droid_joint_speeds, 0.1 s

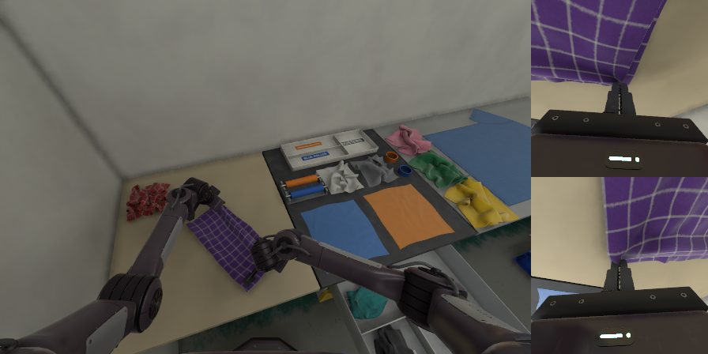R joints 32 18 -74 84 -42 -71 148, 436 -24 837, 37 -12 -92, 57 81 12, 2. L joints 28 5 -5 50 -22 -53 -12, 648 198 837, 37 -13 -92, 57 81 12, 2. Torso joints 884. Base. Head 0 49. Camera 135 1 1592, 66 0 -75, 0 -100 0

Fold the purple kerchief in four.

[0.04, 0.05, 0.07, -0.04, -0.03, 0.09, -0.07, 0.97, 0.14, -0.04, -0.19, -0.19, 0.21, 0.11, -0.03, 0.97, 0.000, 0.000, 0.000, 0.00, 0.00, 0.00]
